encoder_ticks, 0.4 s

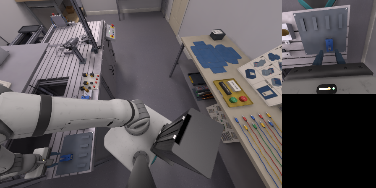R joints -59 33 112 -1 35 17, 315 419 98, 0 -1 -100, -68 74 -1, 38. Torso joints 517. Base. Camera -39 97 734, 28 -40 -87, -82 -57 0
1379,2424,3326,2041,2443,2237,38,517,0,0,2048

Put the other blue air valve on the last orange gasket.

1378,2434,3326,2045,2432,2234,38,517,0,0,2048
